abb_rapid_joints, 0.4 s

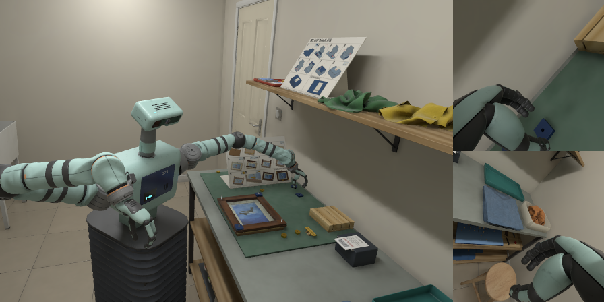R joints 65 119 -31 123 128 -79 57, 408 -356 1153, 0 0 -100, 100 3 0, 33, tips 13 17 105, 20 62 105, 6 62 105. L joints 66 94 -86 54 112 -42 40, 474 741 913, 0 -1 -100, -68 -74 0, 44, tips 13 -11 105, 20 -67 105, 5 -68 106. Torso joints 218. Base. Camera 927 -808 1635, -49 81 -33, 84 54 5
T_ROB_R: MoveAbsJ [64.8,119.3,-30.8,123.0,127.7,-79.4,57.0], vmax, fine, tool0;
T_ROB_R: g_MoveTo 32.8;
T_ROB_R: Set_thumb [12.8,16.5,104.6];
T_ROB_R: Set_index [20.1,62.1,105.0];
T_ROB_R: Set_middle [5.6,61.8,105.1];
T_ROB_L: MoveAbsJ [65.7,94.1,-86.3,54.3,111.7,-42.0,39.6], vmax, fine, tool0;
T_ROB_L: g_MoveTo 43.8;
T_ROB_L: Set_thumb [12.5,-11.0,104.7];
T_ROB_L: Set_index [19.6,-67.0,105.4];
T_ROB_L: Set_middle [5.1,-67.7,105.7];
Set_torso [218.2];
Set_base [0.0,0.0,0.0];

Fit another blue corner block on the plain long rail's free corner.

T_ROB_R: MoveAbsJ [64.8,119.4,-30.9,123.1,127.8,-79.3,57.0], vmax, fine, tool0;
T_ROB_R: g_MoveTo 32.6;
T_ROB_R: Set_thumb [12.8,16.9,103.8];
T_ROB_R: Set_middle [5.5,61.3,105.1];
T_ROB_L: MoveAbsJ [66.2,89.5,-86.8,44.6,111.1,-45.5,45.0], vmax, fine, tool0;
T_ROB_L: g_MoveTo 44.0;
T_ROB_L: Set_thumb [12.6,-10.7,104.7];
T_ROB_L: Set_index [19.6,-67.2,105.4];
T_ROB_L: Set_middle [5.1,-67.9,105.7];
